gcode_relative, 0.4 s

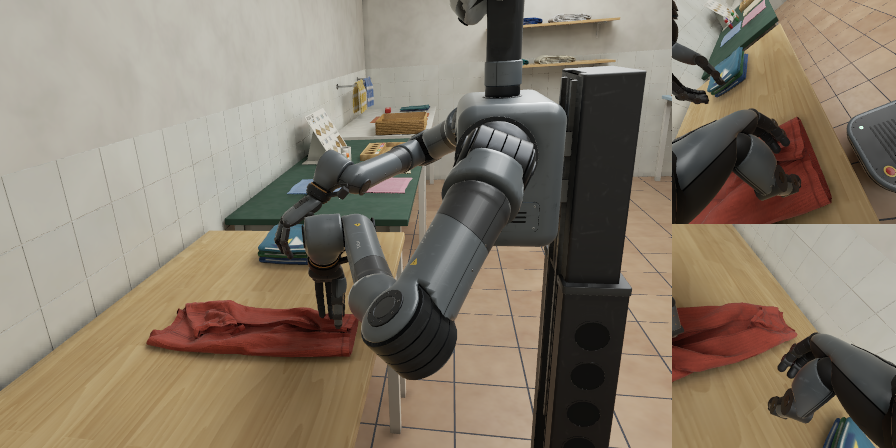R 505 -111 129, 0 1 -100, 88 47 1, 39, tips 17 19 124, 26 75 125, 6 75 124, -15 75 121. L 372 81 62, -5 18 -98, -26 95 19, 44, tips 17 -17 123, 26 -77 124, 6 -77 125, -15 -77 121. Base. Camera 132 970 586, 23 -92 -33, -97 -22 -7

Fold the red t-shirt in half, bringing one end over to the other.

T1 G91 G1 X-13.5 Y-2.7 Z-1.1 A-0.1 B0.0 C0.9 S39.6
T2 G91 G1 X1.5 Y3.5 Z10.9 A-2.4 B-0.4 C2.0 S44.1
